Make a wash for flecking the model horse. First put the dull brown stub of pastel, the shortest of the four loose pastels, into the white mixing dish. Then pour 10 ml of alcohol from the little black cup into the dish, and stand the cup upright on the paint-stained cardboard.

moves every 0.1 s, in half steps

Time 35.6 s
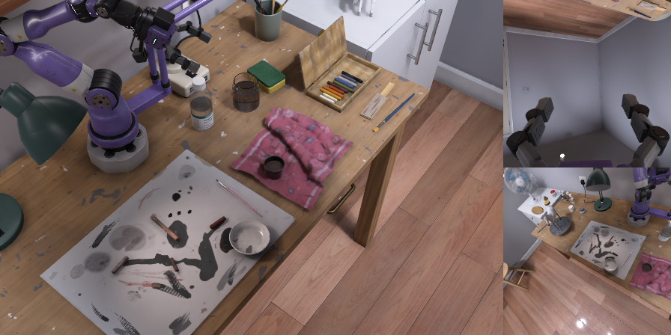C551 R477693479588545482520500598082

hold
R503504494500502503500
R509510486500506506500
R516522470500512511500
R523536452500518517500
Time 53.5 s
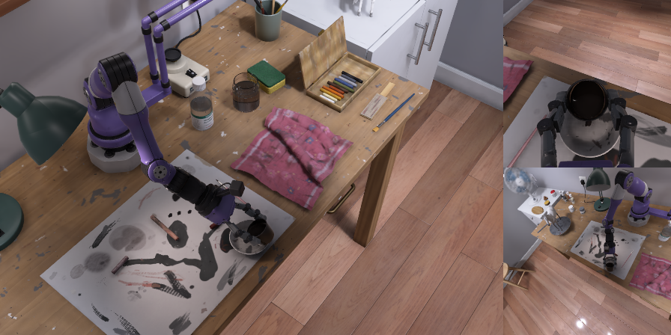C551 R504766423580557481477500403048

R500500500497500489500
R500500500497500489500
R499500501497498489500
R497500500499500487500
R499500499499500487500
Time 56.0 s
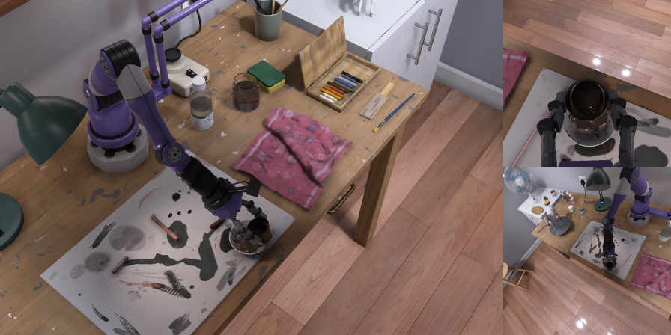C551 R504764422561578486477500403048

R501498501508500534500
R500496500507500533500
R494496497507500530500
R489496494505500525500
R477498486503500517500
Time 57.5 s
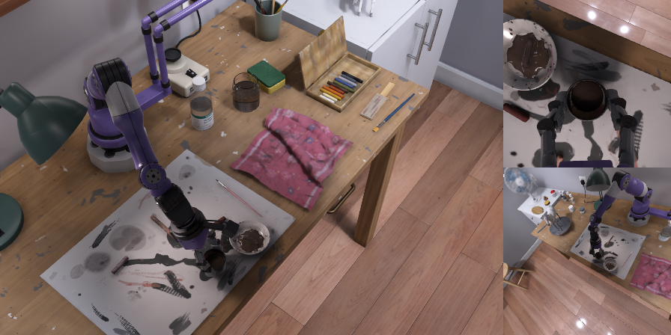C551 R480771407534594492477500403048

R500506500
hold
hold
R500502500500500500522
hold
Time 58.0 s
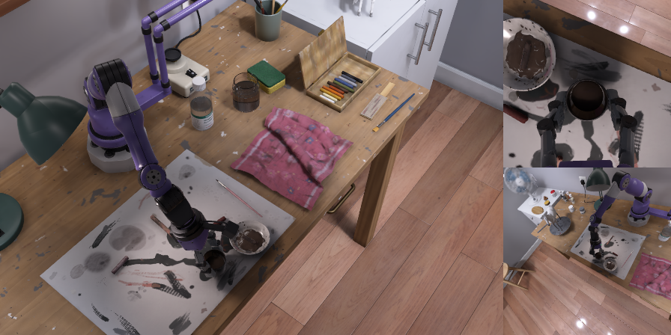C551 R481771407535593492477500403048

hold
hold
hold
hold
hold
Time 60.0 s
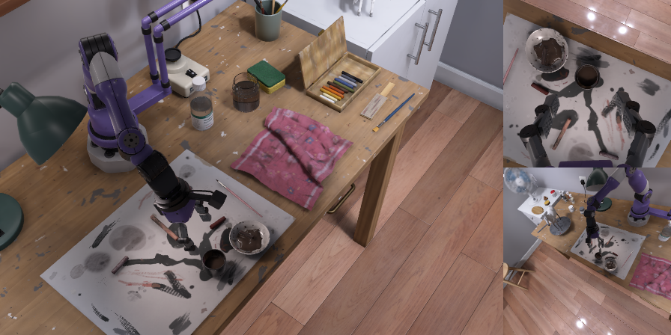C551 R475749408534593492477500403070

hold
hold
hold
hold
hold
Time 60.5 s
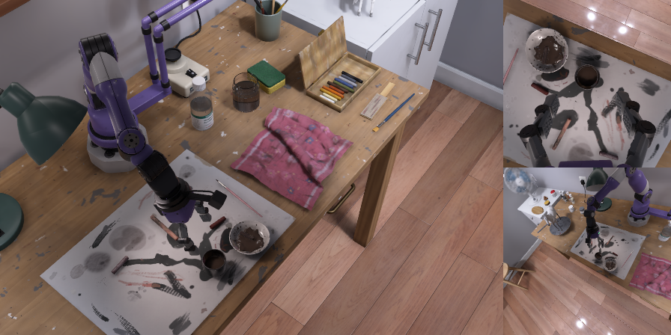C551 R475749408534594492477500403070

hold
hold
hold
hold
hold
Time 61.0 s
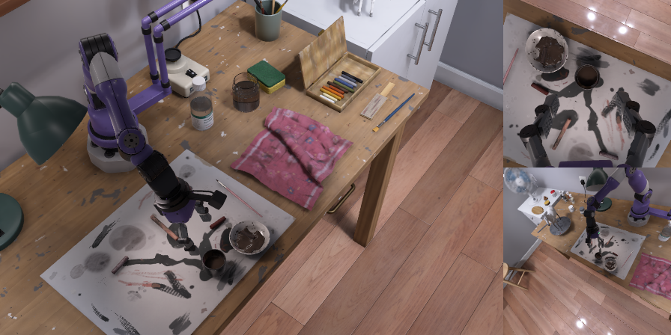C551 R475749408534594492477500403070

hold
hold
hold
hold
hold
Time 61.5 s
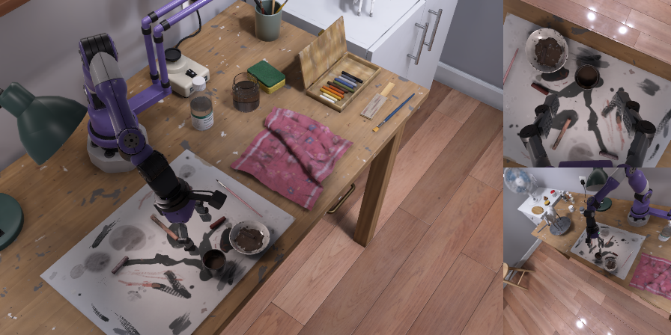C551 R475749408534594492477500403070

hold
hold
hold
hold
hold
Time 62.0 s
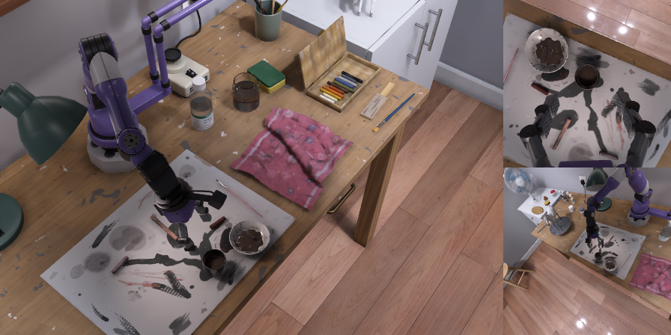C551 R475749408534594492477500403070

hold
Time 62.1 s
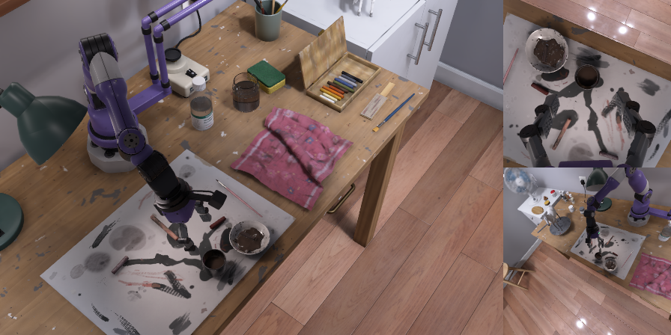C551 R475749408534594492477500403070

hold
hold
hold
hold
hold
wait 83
done
